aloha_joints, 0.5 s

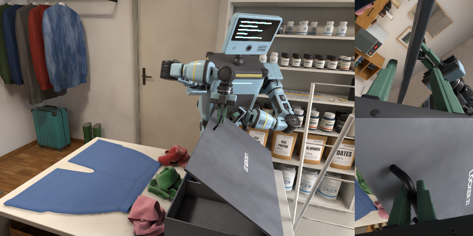R joints 135 42 -101 97 -88 89 -100, 555 -243 1097, 23 -11 -97, 44 90 0, 10. L joints 72 11 -87 118 -39 -62 20, 432 -145 1050, 78 -62 13, 24 48 85, 48. Torso joints 445. Base. Camera 1503 -597 1467, -93 15 -35, 15 99 4
[1.262, 0.186, -1.510, 2.061, -0.677, -1.086, 0.351, 0.44, 2.354, 0.727, -1.771, 1.691, -1.528, 1.554, -1.751, 0.09, 0.445, 0.000, 0.000, 0.000]

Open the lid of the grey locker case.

[1.278, 0.158, -1.496, 2.009, -0.660, -1.060, 0.351, 0.35, 2.358, 0.734, -1.769, 1.690, -1.530, 1.558, -1.751, 0.07, 0.445, 0.000, 0.000, 0.000]
